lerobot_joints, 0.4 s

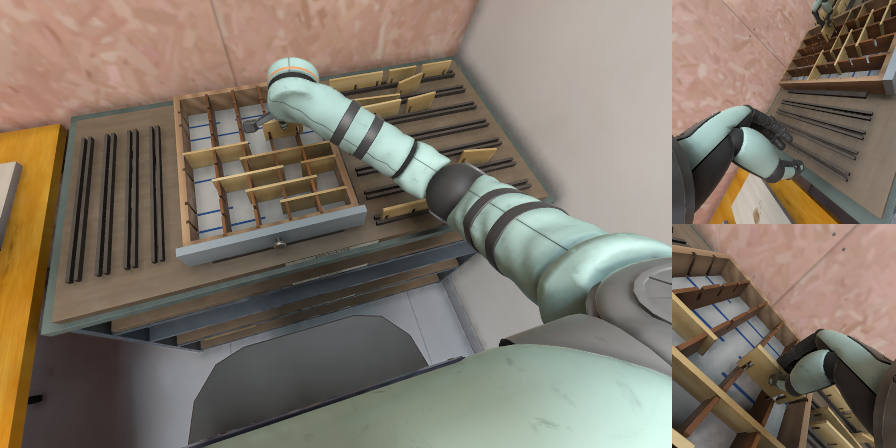R joints 54 18 -37 84 40 -94 74, 608 -54 115, 10 -1 -99, 99 4 10, 1, tips 14 33 104, 19 46 106, 4 46 105. L joints 34 119 -45 123 119 -29 -1, 403 391 227, 0 -1 -100, -90 43 0, 25, tips 13 -20 104, 18 -58 105, 3 -58 105. Torso joints 242. Base. Camera 123 -18 587, 42 -15 -89, -27 -96 4
{"right_j1.pos": 53.8, "right_j2.pos": 18.2, "right_j3.pos": -36.7, "right_j4.pos": 84.2, "right_j5.pos": 39.9, "right_j6.pos": -93.7, "right_j7.pos": 74.4, "right_grip.pos": 1, "right_thumb_x.pos": 13.8, "right_thumb_y.pos": 33.2, "right_thumb_z.pos": 104.0, "right_index_x.pos": 18.8, "right_index_y.pos": 46.3, "right_index_z.pos": 105.8, "right_middle_x.pos": 3.6, "right_middle_y.pos": 46.5, "right_middle_z.pos": 105.4, "left_j1.pos": 33.6, "left_j2.pos": 119.1, "left_j3.pos": -45.0, "left_j4.pos": 123.4, "left_j5.pos": 119.2, "left_j6.pos": -29.0, "left_j7.pos": -0.6, "left_grip.pos": 31, "left_thumb_x.pos": 12.6, "left_thumb_y.pos": -20.1, "left_thumb_z.pos": 104.0, "left_index_x.pos": 17.9, "left_index_y.pos": -57.8, "left_index_z.pos": 104.9, "left_middle_x.pos": 3.1, "left_middle_y.pos": -58.2, "left_middle_z.pos": 104.9, "t1.pos": 242.3, "forward.pos": 0.0, "left.pos": 0.0, "turn_left.pos": 0.0}

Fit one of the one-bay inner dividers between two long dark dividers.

{"right_j1.pos": 52.9, "right_j2.pos": 17.7, "right_j3.pos": -38.0, "right_j4.pos": 82.3, "right_j5.pos": 37.6, "right_j6.pos": -90.7, "right_j7.pos": 74.2, "right_grip.pos": 0, "right_thumb_x.pos": 16.5, "right_thumb_y.pos": 50.4, "right_thumb_z.pos": 96.4, "right_index_x.pos": 17.1, "right_index_y.pos": 34.4, "right_index_z.pos": 100.8, "right_middle_x.pos": 3.9, "right_middle_y.pos": 41.2, "right_middle_z.pos": 103.1, "left_j1.pos": 33.6, "left_j2.pos": 119.1, "left_j3.pos": -44.9, "left_j4.pos": 123.4, "left_j5.pos": 119.2, "left_j6.pos": -29.0, "left_j7.pos": -0.6, "left_grip.pos": 32, "left_thumb_x.pos": 12.6, "left_thumb_y.pos": -20.3, "left_thumb_z.pos": 104.1, "left_index_x.pos": 18.3, "left_index_y.pos": -57.7, "left_index_z.pos": 104.8, "left_middle_x.pos": 2.6, "left_middle_y.pos": -58.2, "left_middle_z.pos": 104.9, "t1.pos": 242.2, "forward.pos": 0.1, "left.pos": 0.1, "turn_left.pos": 0.0}
